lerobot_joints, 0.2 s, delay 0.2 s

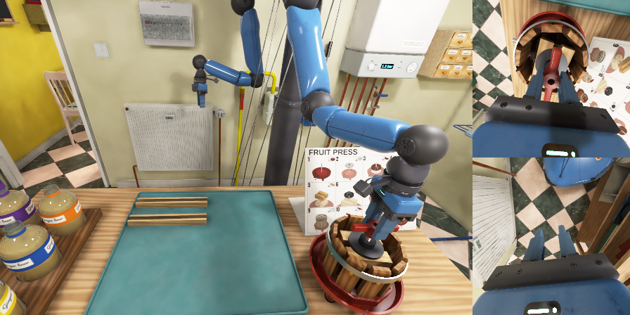R joints 14 -22 133 0 -111 -14, 284 -266 199, 0 0 -100, 0 100 0, 30. L joints 81 31 73 0 -104 76, 162 744 214, 0 0 -100, -39 -92 0, 31. Torso joints 829. Base. Camera 625 925 617, -37 -76 -53, -91 41 5
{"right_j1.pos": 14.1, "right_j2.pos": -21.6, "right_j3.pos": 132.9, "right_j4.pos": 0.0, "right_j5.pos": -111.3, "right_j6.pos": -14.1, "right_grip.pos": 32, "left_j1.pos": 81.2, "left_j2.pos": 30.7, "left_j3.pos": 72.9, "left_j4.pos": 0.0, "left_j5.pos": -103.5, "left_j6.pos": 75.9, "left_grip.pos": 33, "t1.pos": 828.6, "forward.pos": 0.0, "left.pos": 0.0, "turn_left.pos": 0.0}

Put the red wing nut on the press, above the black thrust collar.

{"right_j1.pos": 14.1, "right_j2.pos": -21.6, "right_j3.pos": 132.9, "right_j4.pos": 0.0, "right_j5.pos": -111.3, "right_j6.pos": -14.1, "right_grip.pos": 32, "left_j1.pos": 81.3, "left_j2.pos": 31.0, "left_j3.pos": 71.5, "left_j4.pos": 0.3, "left_j5.pos": -102.9, "left_j6.pos": 75.9, "left_grip.pos": 0, "t1.pos": 828.7, "forward.pos": 0.0, "left.pos": 0.0, "turn_left.pos": 0.0}
